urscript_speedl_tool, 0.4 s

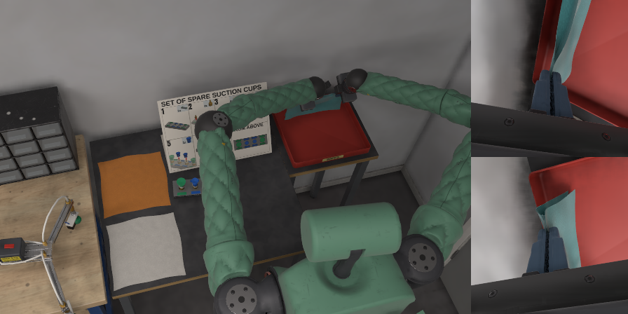R 480 1619 1437, -12 88 46, 23 48 -85, 2. L 314 1617 1390, -12 88 46, 23 48 -85, 2. Base. Camera 2602, 3 82 57, 100 -4 0

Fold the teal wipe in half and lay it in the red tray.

speedl(in_tool([0.002, 0.013, 0.033, 0.04, 0.00, 0.00]), a=5) # right
rq_move(251) # right
speedl(in_tool([0.000, 0.015, 0.032, 0.05, 0.00, 0.00]), a=5) # left
rq_move(250) # left
set_base([0.000, 0.000, 0.000])
